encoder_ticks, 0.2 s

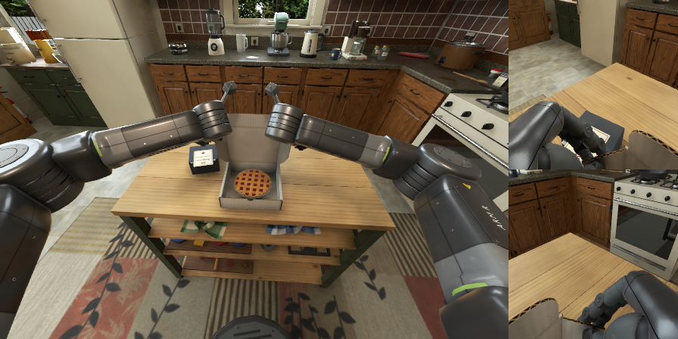R joints 88 34 -77 103 35 -108 141, 597 -190 214, 57 14 -81, 26 -96 2, 0, tips 14 44 123, 26 53 126, 6 59 124, -10 42 56, -22 42 51. L joints 97 18 -88 88 42 -89 135, 639 41 215, 48 -34 -81, -59 -80 -2, 0, tips 15 -42 122, 26 -51 125, 4 -57 124, -10 -43 55, -22 -41 51. Torso joints 253. Base. Camera 116 -12 552, 72 -10 -69, -13 -99 1
3049,2431,1172,3216,2447,815,3657,0,14,44,123,26,53,126,6,59,124,-10,42,56,-22,42,51,3146,2257,1046,3051,2523,1040,3583,0,15,-42,122,26,-51,125,4,-57,124,-10,-43,55,-22,-41,51,253,0,0,2048

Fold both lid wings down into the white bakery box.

3034,2431,1167,3261,2438,814,3669,0,25,66,111,18,32,116,6,47,119,-10,42,56,-22,42,51,3134,2271,1042,3110,2507,1040,3598,0,22,-63,112,19,-34,116,6,-47,118,-10,-43,56,-21,-41,52,253,0,0,2048
